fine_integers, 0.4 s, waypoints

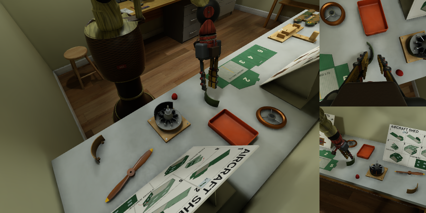R 634 378 93, 37 -1 -93, 16 -99 7, 32. Base. Camera 1079 71 567, -63 11 -77, 26 96 -7
63362,37790,9345,30359,2600,5849,3227,0,0,0

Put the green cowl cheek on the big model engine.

64623,37628,6469,30378,2592,5866,3228,1,1,-1
